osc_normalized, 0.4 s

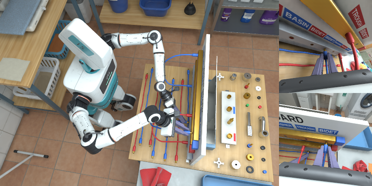R 658 -199 1089, 63 9 -77, 15 -99 1, 16. L 637 -70 870, 72 -49 -49, 9 -64 77, 16. Base. Camera 607 -512 2159, -20 38 -90, 95 31 -8

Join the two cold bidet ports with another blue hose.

[0.085, 0.003, -0.002, 0.004, -0.025, 0.000, 1.00, 0.088, 0.027, 0.008, 0.000, -0.011, 0.008, 1.00, -0.003, 0.000, -0.001]
